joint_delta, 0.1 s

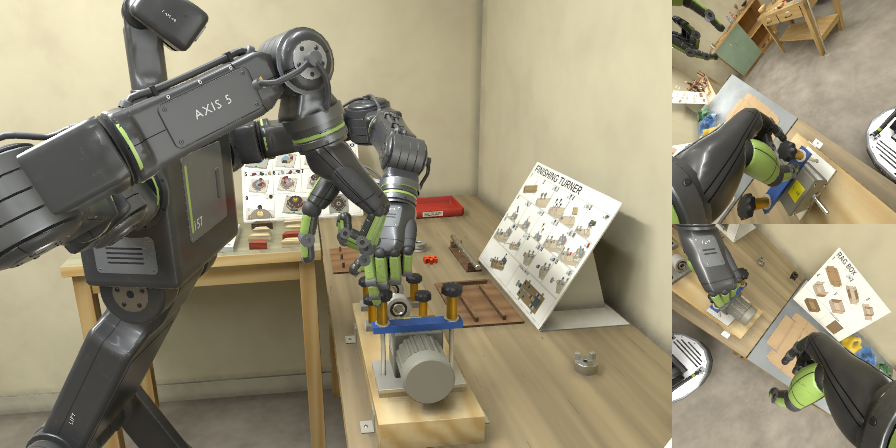R joints 127 68 -99 111 104 -94 27, 385 -301 1169, -33 -10 -94, 90 27 -34, 26, tips 15 18 124, 15 75 126, 7 44 74, -10 40 66, -22 39 60. L joints 98 18 -96 94 114 -52 -29, 412 -79 1030, 1 1 -100, 14 99 1, 23, tips 16 -20 124, 15 -73 125, 6 -43 73, -10 -41 63, -22 -40 56. Torso joints 451. Base. Camera 520 -924 1407, -20 94 -29, 98 19 -5

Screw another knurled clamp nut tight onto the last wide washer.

R500501500499499500498500t500500500i500500500m500500500r500500500l500500500 L590507401581399628788501t500500500i500500500m500500500r500500502l500500502 B500500500
